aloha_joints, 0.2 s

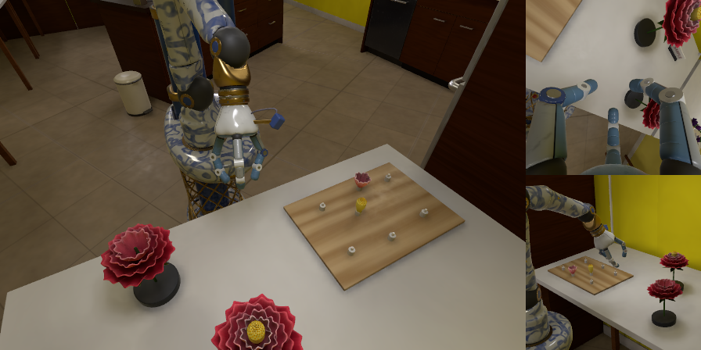R joints -52 -6 -38 121 -26 41 102, 484 26 212, 46 -13 -88, 23 -94 26, 54, tips 0 -35 146, 30 17 146, -30 17 147. Torso joints 496. Base. Camera 902 -59 619, -69 22 -69, 33 94 -3
[-0.900, -0.108, -0.670, 2.119, -0.462, 0.709, 1.781, 0.38, 0.000, -0.035, 0.146, 0.030, 0.017, 0.146, -0.030, 0.017, 0.147, 0.496, 0.000, 0.000, 0.000]

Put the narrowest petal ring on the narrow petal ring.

[-0.949, -0.083, -0.618, 2.120, -0.417, 0.693, 1.691, 0.38, 0.000, -0.035, 0.146, 0.030, 0.018, 0.146, -0.030, 0.017, 0.147, 0.496, 0.000, 0.000, 0.000]
